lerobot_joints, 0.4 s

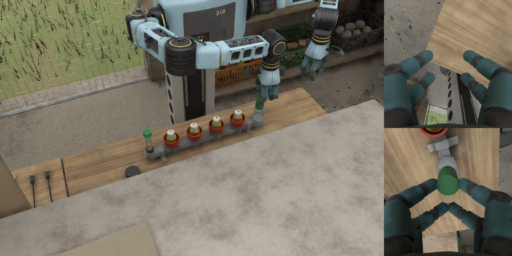R joints 97 -3 -95 91 -83 84 108, 353 115 935, 0 0 -100, -97 26 0, 24, tips 18 -20 131, 19 20 131, -19 7 126, -19 -7 126. L joints 113 98 -107 138 -88 96 -23, 312 334 951, 0 0 -100, 44 -90 0, 39, tips 19 28 131, 19 -27 131, -19 -27 131, -19 27 131. Torso joints 664. Base. Camera 1196 -472 1783, -67 24 -70, 37 93 -3
{"right_j1.pos": 97.2, "right_j2.pos": -3.5, "right_j3.pos": -95.4, "right_j4.pos": 90.5, "right_j5.pos": -83.1, "right_j6.pos": 84.0, "right_j7.pos": 108.4, "right_grip.pos": 21, "right_thumb_x.pos": 18.4, "right_thumb_y.pos": -19.9, "right_thumb_z.pos": 130.6, "right_index_x.pos": 18.6, "right_index_y.pos": 20.0, "right_index_z.pos": 131.1, "right_middle_x.pos": -18.6, "right_middle_y.pos": 6.6, "right_middle_z.pos": 126.4, "right_ring_x.pos": -18.6, "right_ring_y.pos": -6.7, "right_ring_z.pos": 126.3, "left_j1.pos": 112.7, "left_j2.pos": 97.6, "left_j3.pos": -107.1, "left_j4.pos": 138.3, "left_j5.pos": -87.7, "left_j6.pos": 95.7, "left_j7.pos": -22.8, "left_grip.pos": 35, "left_thumb_x.pos": 18.7, "left_thumb_y.pos": 27.9, "left_thumb_z.pos": 131.5, "left_index_x.pos": 18.6, "left_index_y.pos": -27.5, "left_index_z.pos": 131.4, "left_middle_x.pos": -18.6, "left_middle_y.pos": -27.3, "left_middle_z.pos": 131.2, "left_ring_x.pos": -18.6, "left_ring_y.pos": 27.5, "left_ring_z.pos": 131.2, "t1.pos": 664.3, "forward.pos": 0.0, "left.pos": 0.0, "turn_left.pos": 0.0}

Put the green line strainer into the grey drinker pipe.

{"right_j1.pos": 96.7, "right_j2.pos": -3.5, "right_j3.pos": -95.9, "right_j4.pos": 90.5, "right_j5.pos": -83.5, "right_j6.pos": 83.5, "right_j7.pos": 108.3, "right_grip.pos": 8, "right_thumb_x.pos": 18.5, "right_thumb_y.pos": -8.1, "right_thumb_z.pos": 126.7, "right_index_x.pos": 16.6, "right_index_y.pos": 1.0, "right_index_z.pos": 124.1, "right_middle_x.pos": -18.6, "right_middle_y.pos": 3.5, "right_middle_z.pos": 124.9, "right_ring_x.pos": -18.6, "right_ring_y.pos": -4.4, "right_ring_z.pos": 125.3, "left_j1.pos": 112.7, "left_j2.pos": 97.6, "left_j3.pos": -107.1, "left_j4.pos": 138.3, "left_j5.pos": -87.7, "left_j6.pos": 95.7, "left_j7.pos": -22.8, "left_grip.pos": 34, "left_thumb_x.pos": 18.7, "left_thumb_y.pos": 27.9, "left_thumb_z.pos": 131.4, "left_index_x.pos": 18.6, "left_index_y.pos": -27.2, "left_index_z.pos": 131.4, "left_middle_x.pos": -18.6, "left_middle_y.pos": -27.5, "left_middle_z.pos": 131.5, "left_ring_x.pos": -18.6, "left_ring_y.pos": 27.7, "left_ring_z.pos": 131.2, "t1.pos": 664.4, "forward.pos": 0.0, "left.pos": -0.2, "turn_left.pos": 0.0}
